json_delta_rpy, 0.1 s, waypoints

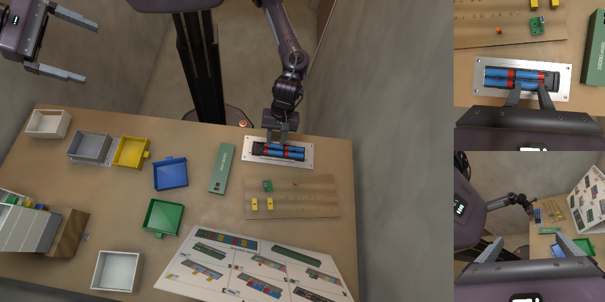R 299 -173 449, 1 81 -59, 97 -14 -19, 110. L 336 259 50, 31 -7 -95, -20 -98 0, 34. Base. Camera 692 113 806, -40 -3 -92, 4 100 -5

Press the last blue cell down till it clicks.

{"right": {"position": {"x": 0.0, "y": 0.4, "z": 0.1}, "rotation": {"roll": 0.0, "pitch": -0.1, "yaw": 0.0}}, "left": {"position": {"x": 0.0, "y": 0.0, "z": -12.0}, "rotation": {"roll": -0.3, "pitch": 0.0, "yaw": 0.0}}, "base": {"forward": 0.2, "left": -0.7, "turn_left": 0.0}}
